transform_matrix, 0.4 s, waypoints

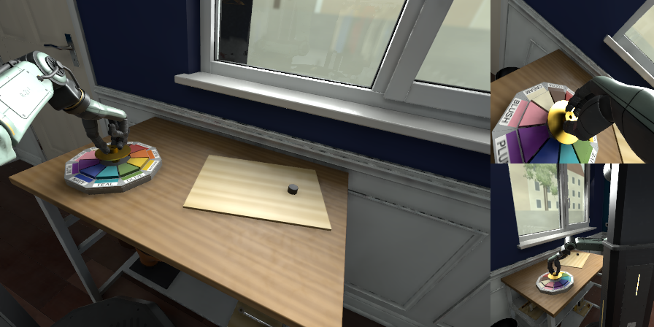R 170 366 80, 2 0 -100, 69 72 1, 18, tips 20 38 148, 31 75 150, 8 75 150, -14 52 67. Camera 295 -327 440, 37 76 -54, 92 -37 10
matrix: -0.719 0.694 0.016 0.170 0.695 0.719 0.003 0.366 -0.010 0.014 -1.000 0.080; gripper: 0.018; thumb: 0.020 0.038 0.148; index: 0.031 0.075 0.150; middle: 0.008 0.075 0.150; ring: -0.014 0.052 0.067

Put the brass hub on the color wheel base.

matrix: -0.719 0.695 0.019 0.169 0.695 0.719 0.005 0.365 -0.010 0.017 -1.000 0.071; gripper: 0.003; thumb: 0.019 0.054 0.143; index: 0.030 0.068 0.148; middle: 0.008 0.066 0.146
